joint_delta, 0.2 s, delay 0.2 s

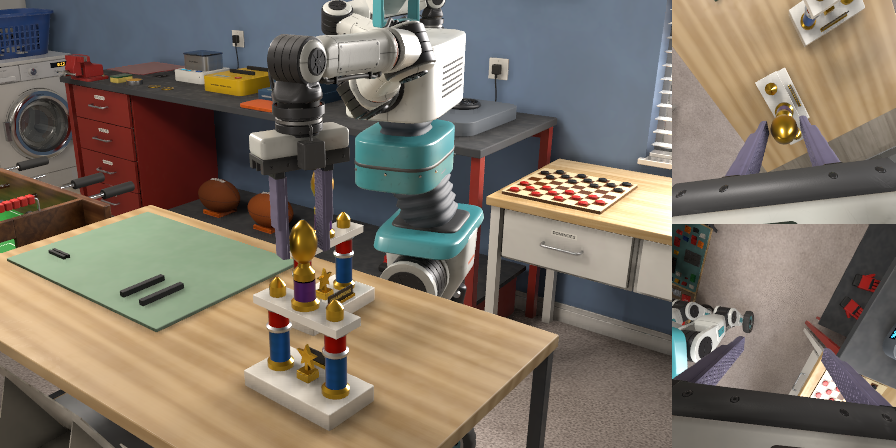R joints 105 6 68 127 65 97 43, 138 -507 1093, 0 0 -100, 0 -100 0, 128. L joints 55 134 -78 53 -63 93 65, -68 773 1106, 0 0 -100, -61 -79 0, 52. Torso joints 396. Base. Camera -508 1646 1506, 38 -85 -35, -92 -40 -1

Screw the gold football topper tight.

R499500501501501499500500 L463504471498556477999500
